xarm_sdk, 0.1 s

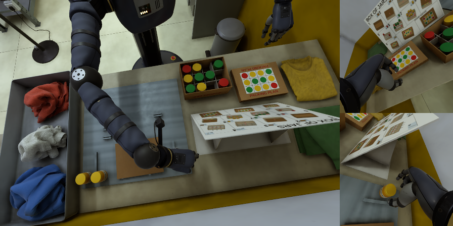R 733 -171 97, 2 2 -100, 58 82 3, 43, tips 15 7 124, 15 86 125, 6 43 74, -10 40 66, -22 39 60. L 473 378 153, 0 0 -100, -94 33 0, 13, tips 15 -27 124, 15 -66 125, 7 -44 74, -10 -40 66, -22 -39 59. Base. Camera 729 -193 733, -27 8 -96, 47 88 -6
right.set_servo_cartesian([732.8, -171.3, 97.4, 178.4, -0.1, 144.8])
right.set_gripper_position(382)
right.move_thumb(14.5, 6.7, 124.2)
right.move_index(14.9, 86.2, 125.1)
right.move_middle(6.4, 43.4, 73.7)
right.move_ring(-9.7, 40.5, 65.9)
right.move_little(-21.7, 38.9, 59.8)
left.set_servo_cartesian([472.9, 377.6, 152.7, 179.9, 0.0, -109.1])
left.set_gripper_position(113)
left.move_thumb(14.8, -27.2, 124.3)
left.move_index(15.1, -65.9, 125.4)
left.move_middle(6.7, -44.0, 73.7)
left.move_ring(-9.9, -40.5, 65.9)
left.move_little(-21.7, -39.3, 59.1)
base.move(0.0, 0.0, 0.0)

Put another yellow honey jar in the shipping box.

right.set_servo_cartesian([734.4, -171.6, 84.3, 178.0, 0.2, 144.8])
right.set_gripper_position(266)
right.move_thumb(14.5, 18.7, 124.2)
right.move_index(14.8, 73.2, 125.1)
right.move_middle(6.5, 43.4, 73.9)
right.move_ring(-9.8, 40.1, 65.4)
right.move_little(-21.5, 38.9, 59.9)
left.set_servo_cartesian([472.9, 377.8, 152.6, 179.9, 0.0, -109.1])
left.move_thumb(14.9, -26.9, 124.4)
left.move_index(14.6, -66.3, 125.1)
left.move_middle(6.6, -43.9, 73.7)
left.move_ring(-9.9, -40.5, 65.4)
left.move_little(-21.5, -39.4, 59.2)
